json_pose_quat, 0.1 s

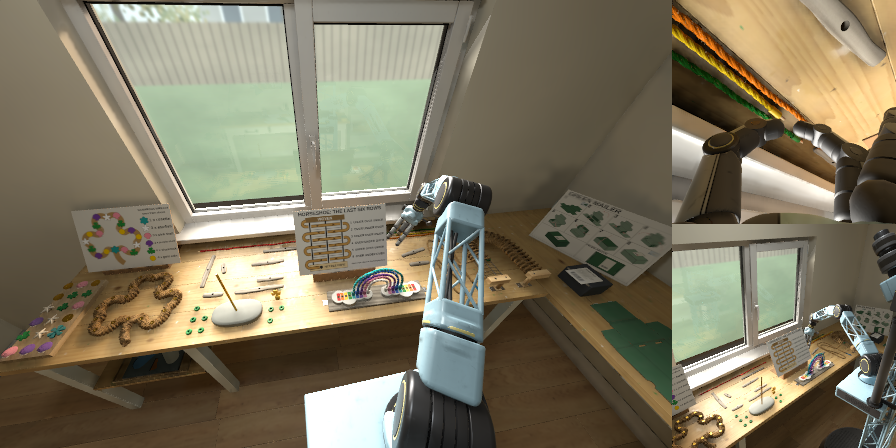R 880 -353 64, 17 21 -96, -66 75 4, 11, tips 0 -12 166, 30 125 156, 0 22 169, -30 125 157. Base. Camera 24 187 906, 75 -14 -65, -19 -98 0
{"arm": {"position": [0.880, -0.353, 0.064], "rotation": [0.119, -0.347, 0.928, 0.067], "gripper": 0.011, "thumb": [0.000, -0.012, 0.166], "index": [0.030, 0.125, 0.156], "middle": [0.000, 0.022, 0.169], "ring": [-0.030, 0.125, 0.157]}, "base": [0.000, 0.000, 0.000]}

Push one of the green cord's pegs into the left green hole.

{"arm": {"gripper": 0.000, "thumb": [0.000, -0.004, 0.165], "index": [0.030, 0.125, 0.157], "middle": [0.000, 0.015, 0.171]}}
